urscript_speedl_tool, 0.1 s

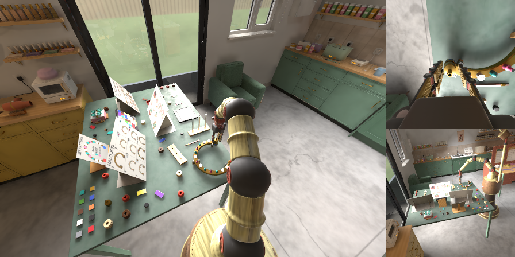R 186 879 724, 0 100 1, -90 0 -44, 43. Base. Camera 950, 0 72 70, 100 0 0

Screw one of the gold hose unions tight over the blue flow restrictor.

speedl(in_tool([0.006, 0.002, 0.002, -0.04, -0.02, -2.00]), a=5)
rq_move(172)
set_base([0.000, 0.000, 0.00])
